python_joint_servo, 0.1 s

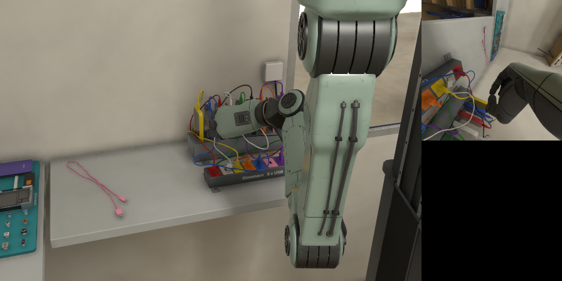R joints 93 1 118 52 -75 -123, 223 -522 1014, 19 -87 -46, 97 24 -4, 0, tips 22 45 128, 26 66 131, 8 52 89, -14 48 79. Torso joints 701. Camera 285 672 1612, -2 -88 -47, -100 2 -1
arm.servo_j([1.621, 0.017, 2.063, 0.913, -1.311, -2.150])
arm.gripper.move(0.000)
arm.move_thumb(0.022, 0.045, 0.128)
arm.move_index(0.026, 0.066, 0.131)
arm.move_middle(0.008, 0.052, 0.089)
arm.move_ring(-0.014, 0.048, 0.079)
torso.move(0.701)

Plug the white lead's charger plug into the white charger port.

arm.servo_j([1.613, 0.019, 2.044, 0.912, -1.296, -2.159])
arm.gripper.move(0.006)
arm.move_thumb(0.022, 0.036, 0.129)
arm.move_index(0.024, 0.077, 0.131)
arm.move_middle(0.007, 0.053, 0.089)
